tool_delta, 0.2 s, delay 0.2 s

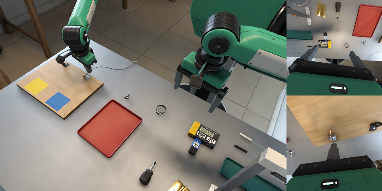R -199 698 689, 11 99 13, -77 0 63, 0. L 181 459 371, 0 100 0, -75 0 66, 110. Base. Camera 750, 6 78 62, 100 -7 0

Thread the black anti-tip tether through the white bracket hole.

R512499503500518500500 L500500500500500500500 B500500500
